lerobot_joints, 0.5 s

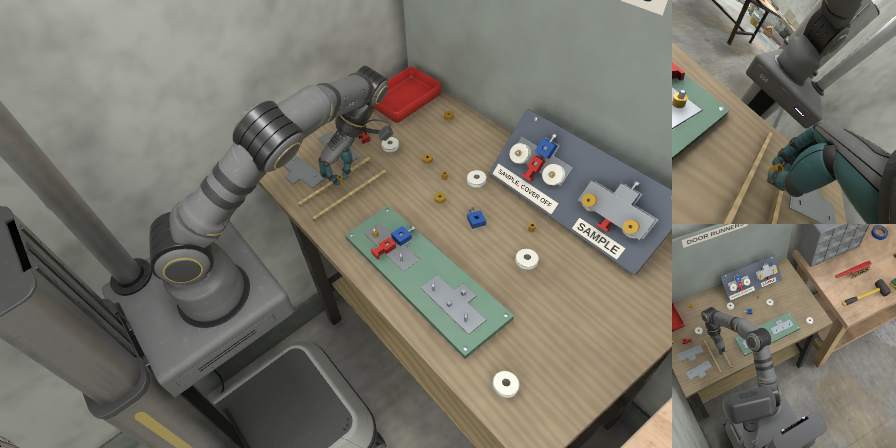R joints 21 47 41 83 -12 94 -148, 423 66 68, 0 0 -100, -99 17 0, 5, tips 13 29 104, 17 48 105, 3 45 104. Torso joints 542. Base. Camera 70 -662 891, 25 59 -77, 80 -57 -17
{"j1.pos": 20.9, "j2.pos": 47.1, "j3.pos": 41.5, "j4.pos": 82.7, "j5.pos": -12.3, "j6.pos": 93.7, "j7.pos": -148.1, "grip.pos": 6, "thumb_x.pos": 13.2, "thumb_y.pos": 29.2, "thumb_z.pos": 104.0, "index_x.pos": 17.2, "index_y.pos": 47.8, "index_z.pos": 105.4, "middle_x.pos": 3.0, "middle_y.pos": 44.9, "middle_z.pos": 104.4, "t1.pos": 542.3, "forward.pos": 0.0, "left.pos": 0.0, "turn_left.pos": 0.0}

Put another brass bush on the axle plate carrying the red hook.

{"j1.pos": 42.5, "j2.pos": 38.3, "j3.pos": 35.5, "j4.pos": 90.3, "j5.pos": 2.5, "j6.pos": 86.3, "j7.pos": -138.9, "grip.pos": 0, "thumb_x.pos": 14.1, "thumb_y.pos": 41.1, "thumb_z.pos": 99.8, "index_x.pos": 17.0, "index_y.pos": 37.4, "index_z.pos": 101.3, "middle_x.pos": 3.2, "middle_y.pos": 42.9, "middle_z.pos": 103.4, "t1.pos": 542.3, "forward.pos": -0.1, "left.pos": 0.1, "turn_left.pos": 0.0}
